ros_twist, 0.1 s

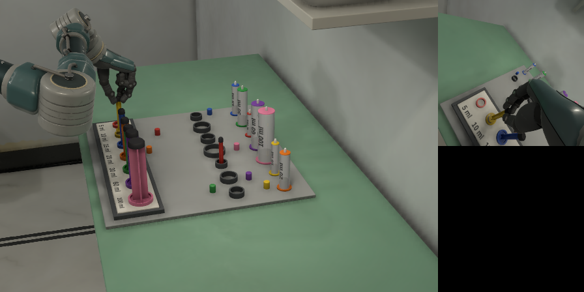R 405 78 121, 1 1 -100, 80 60 1, 5, tips 16 36 125, 25 56 126, 7 56 125, -10 43 56, -22 42 51. Camera 590 -1510 805, 3 89 -46, 100 -4 -2

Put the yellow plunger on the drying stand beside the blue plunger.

twist: {linear: {x: 0.000, y: 0.002, z: -0.022}, angular: {x: 0.00, y: 0.00, z: 0.00}}
gripper: {position: 0.000}
thumb: {thumb_x: 0.000, thumb_y: 0.000, thumb_z: 0.000}
index: {index_x: 0.000, index_y: 0.000, index_z: 0.000}
middle: {middle_x: 0.000, middle_y: 0.000, middle_z: 0.000}
ring: {ring_x: 0.000, ring_y: 0.000, ring_z: 0.000}
little: {little_x: 0.000, little_y: 0.000, little_z: 0.000}
